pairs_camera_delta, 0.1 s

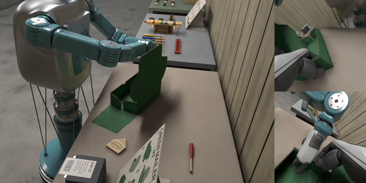R 73 -95 1438, -8 87 48, 61 -34 72, 0, tips 16 40 124, 21 51 123, 4 50 122. L 26 -55 1502, -1 83 56, 26 -54 80, 4, tips 15 -46 121, 21 -63 126, 4 -68 123. Base. Camera 777, 3 -85 -53

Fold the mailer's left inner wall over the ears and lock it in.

R: position x=-1 y=+11 z=+3 rotation rx=+0.1 ry=+0.1 rz=-0.1 thumb thumb_x=+0 thumb_y=+3 thumb_z=-1 index index_x=+0 index_y=-2 index_z=-1 middle middle_x=+0 middle_y=+1 middle_z=+0 | L: position x=-1 y=+8 z=+6 rotation rx=+0.6 ry=-0.2 rz=+0.2 grip=-4 thumb thumb_x=+5 thumb_y=-28 thumb_z=-17 index index_x=-2 index_y=+29 index_z=-14 middle middle_x=+0 middle_y=+8 middle_z=-2 | base forward=+0 left=+0 turn_left=+0.0
